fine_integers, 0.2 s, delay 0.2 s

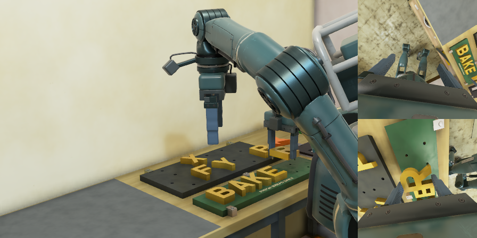R 197 -505 63, 2 1 -100, -75 66 -1, 71. L 351 23 294, 0 0 -100, 0 -100 0, 110. Base. Camera 261 1058 604, 15 -95 -26, -99 -14 -5
19654,-50518,6272,-12851,28397,68,7057,35134,2254,29420,31415,-4,-7,11000,0,0,0

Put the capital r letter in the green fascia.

19144,-49889,5484,-12872,28409,119,5520,35162,2234,29412,31414,-4,1,11000,-12,2,-1
